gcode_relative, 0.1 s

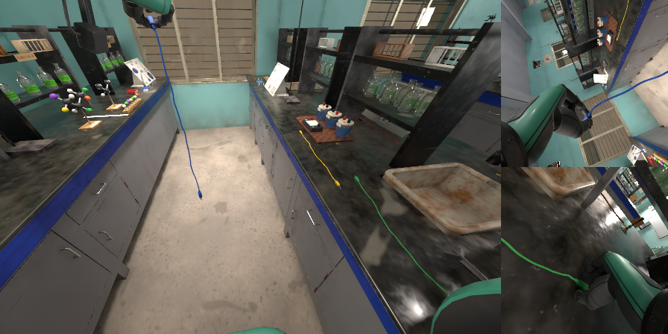R 104 -575 15, -9 -1 -100, 5 -100 0, 16, tips 15 25 125, 15 68 126, 7 44 74, -10 41 66, -22 40 59. L 586 128 572, 88 32 -34, -34 94 0, 1, tips 15 -35 124, 16 -58 125, 7 -45 64, -10 -42 57, -22 -42 52. Base. Head -8 38. Camera 96 -12 558, 77 -11 -63, -14 -99 0

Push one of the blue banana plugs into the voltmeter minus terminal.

T1 G91 G1 X0.0 Y0.0 Z0.0 A0.0 B0.0 C0.0 S16.7
T2 G91 G1 X0.0 Y0.0 Z0.0 A0.0 B0.0 C0.0 S0.0
